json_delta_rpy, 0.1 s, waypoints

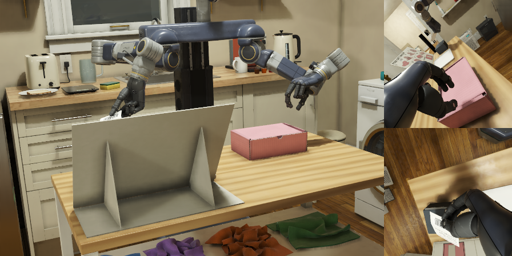R 498 -540 203, 39 -80 -45, -43 27 -86, 0, tips 17 45 124, 21 56 125, 7 51 124, -10 43 56, -22 42 50. L 512 136 151, -1 -34 -94, 5 94 -34, 23, tips 15 -28 125, 24 -65 125, 6 -66 125, -10 -40 66, -22 -39 59. Base. Camera 1950 -869 494, -90 37 -23, 39 92 -5

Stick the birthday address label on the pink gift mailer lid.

{"right": {"position": {"x": 1.1, "y": 53.8, "z": 0.0}, "rotation": {"roll": 6.8, "pitch": -3.1, "yaw": -11.7}, "thumb": {"thumb_x": -5.2, "thumb_y": 28.0, "thumb_z": -16.0}, "index": {"index_x": -0.9, "index_y": -16.3, "index_z": -8.0}, "middle": {"middle_x": -2.0, "middle_y": -10.0, "middle_z": -5.0}, "ring": {"ring_x": -0.1, "ring_y": 0.3, "ring_z": -0.2}, "little": {"little_x": 0.6, "little_y": -0.5, "little_z": 0.3}}, "left": {"position": {"x": 0.0, "y": -0.1, "z": 0.1}, "rotation": {"roll": -0.3, "pitch": 0.0, "yaw": 0.2}, "thumb": {"thumb_x": 0.1, "thumb_y": 0.2, "thumb_z": 0.0}, "index": {"index_x": -0.3, "index_y": -0.1, "index_z": 0.1}, "middle": {"middle_x": 0.0, "middle_y": -0.2, "middle_z": 0.1}, "ring": {"ring_x": 0.0, "ring_y": 0.0, "ring_z": 0.1}, "little": {"little_x": 0.1, "little_y": 0.0, "little_z": 0.2}}, "base": {"forward": 0.2, "left": -0.3, "turn_left": 0.0}}
